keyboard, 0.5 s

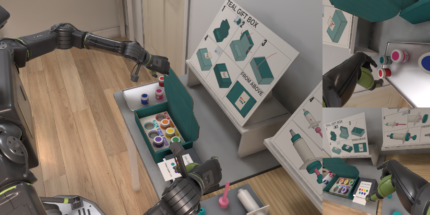R 90 725 546, -22 67 71, 96 1 29, 64, tips 15 -6 124, 16 101 125, 6 44 74, -10 40 66, -21 39 59. L -4 891 1159, 8 86 50, -99 1 15, 27, tips 15 -18 124, 15 -76 125, 7 -44 74, -10 -40 66, -21 -39 60. Base. Camera 951, -1 68 73, 100 1 0

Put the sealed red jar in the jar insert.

L> f13 k1
